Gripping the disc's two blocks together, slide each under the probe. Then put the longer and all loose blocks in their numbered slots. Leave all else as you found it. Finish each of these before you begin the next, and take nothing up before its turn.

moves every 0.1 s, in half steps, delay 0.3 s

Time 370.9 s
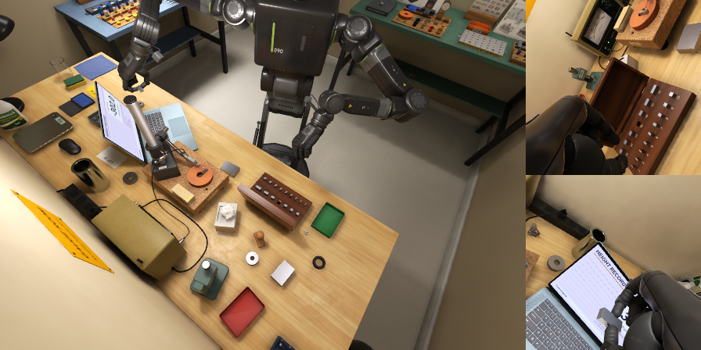C557 R388655450496599513419504442003t517533607i519559608m507545566r490542558l479541553e405599537 L543682393513597478586500550006t515468624i516438626m507456574r490460566l479460559e636644421

B499512490
hold
hold
hold
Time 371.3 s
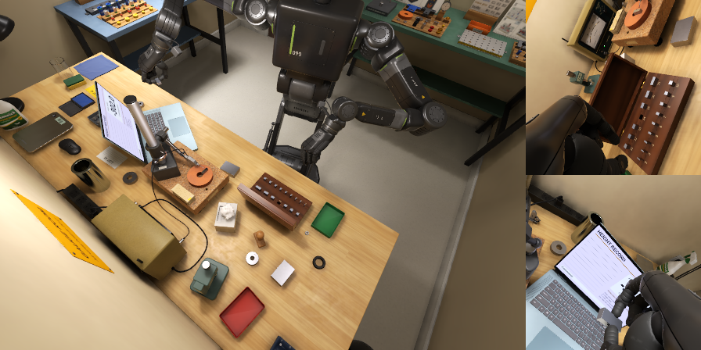C557 R401655460497599513414504450003t517533607i519559608m507545566r490542558l479541553e425599546 L550682388510597477591500542006t515468624i516438626m507456574r490460566l479460559e644644408

hold
hold
hold
hold
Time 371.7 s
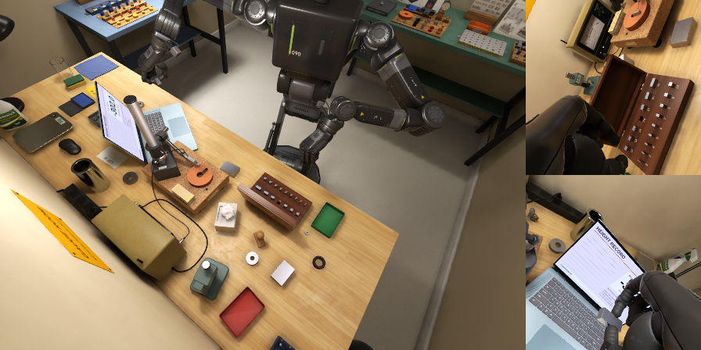C557 R400656461498599513414505450003t517533607i519559608m507545566r490542558l479541553e426599546 L548682388511597476591500541006t515468624i516438626m507456574r490460566l479460559e644644408

hold
hold
hold
R517496493497500496500 L499498502502506501500t500501500i500499500
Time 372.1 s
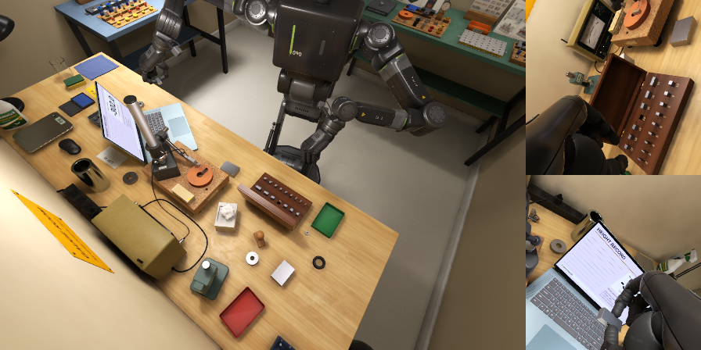C557 R401655461497599513414504450003t517533607i519559608m507545566r490542558l479541553e426599546 L549682388511597477591500542006t515468624i516438626m507456574r490460566l479460559e644644408

R538496484493498492500 L495496504503512499500t500503500i500497500
R569498471487498482500 L487492507505524498500t500503500
R590504461482498475500 L481490510508534497500
R603512457479498471500 L477490510510540498500
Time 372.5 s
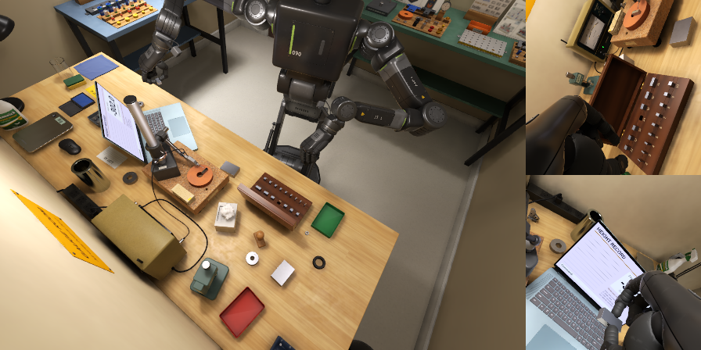C557 R401656461498599513414505450003t517533607i519559608m507545566r490542558l479541553e426599546 L549682388511597476591500541006t515468624i516438626m507456574r490460566l479460559e644644408

R607520454479496471500t501504499m500499501r500500501l500500501 L477492513512540499500
R610526453477496470500t501503499i500497499 L475490514513540497500
R610530453477496470500 L475490514513540497500
R609532455477496470500t501503498 L475488514512542499500
